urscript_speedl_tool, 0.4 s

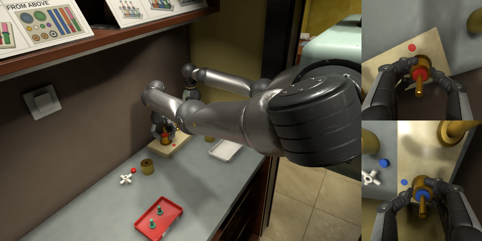R 12 597 1049, 2 100 1, -92 1 39, 32, tips 0 -24 144, 23 13 144, 0 26 147, -23 15 145. L -131 598 866, 1 100 -1, -91 1 -41, 32, tips 0 22 144, 23 -16 144, 0 -28 147, -23 -15 144. Base. Camera 664, -5 51 86, 100 9 0

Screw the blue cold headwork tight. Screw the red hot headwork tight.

speedl(in_tool([0.001, -0.002, 0.000, 0.00, 0.00, 0.29]), a=5) # right
rq_move(220) # right
set_thumb([0.000, 0.000, 0.000]) # right
set_index([0.000, 0.000, 0.000]) # right
set_middle([0.000, 0.000, 0.000]) # right
set_ring([0.000, 0.000, 0.000]) # right
speedl(in_tool([0.000, -0.001, 0.000, -0.01, -0.01, 0.31]), a=5) # left
rq_move(220) # left
set_thumb([0.000, 0.000, 0.000]) # left
set_index([0.000, 0.000, 0.000]) # left
set_middle([0.000, 0.000, 0.000]) # left
set_ring([0.000, 0.000, 0.000]) # left
set_base([0.000, 0.000, 0.000])
